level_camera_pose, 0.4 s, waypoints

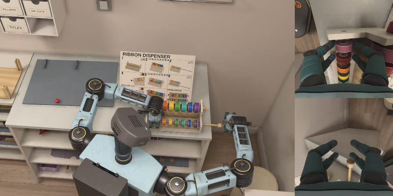R 479 1484 1056, 5 81 58, -5 58 -81, 30, tips 19 -23 131, 19 23 132, -19 23 131, -19 -22 131. L 73 1493 1069, 2 97 26, 7 -26 96, 45, tips 19 31 131, 19 -30 131, -19 -31 131, -19 30 131. Base. Camera 1544, 2 77 64, 100 -2 0
R620871514505581558495558419030t500500500i500500500m500500500r500500500 L518873517502597526507474596045t500500500i500500500m500500500r500500500 B500500500

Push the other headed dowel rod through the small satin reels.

R607870515504581559495559419029 Lm500499500r500501500
